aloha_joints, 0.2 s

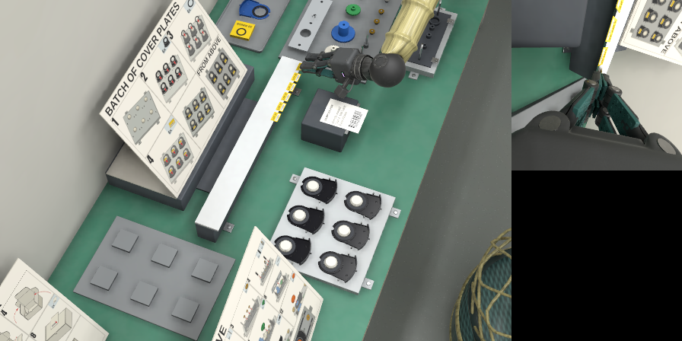R joints 108 71 50 129 13 82 17, 708 -458 85, 77 -49 -42, 38 -18 91, 0. Torso joints 578. Base. Camera 828 912 1716, 2 -54 -84, -100 3 -4
[1.886, 1.234, 0.871, 2.250, 0.230, 1.426, 0.298, 0.00, 0.578, 0.000, 0.000, 0.000]

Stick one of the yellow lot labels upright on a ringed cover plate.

[1.910, 1.213, 0.887, 2.267, 0.301, 1.444, 0.279, 0.00, 0.578, 0.000, 0.000, 0.000]
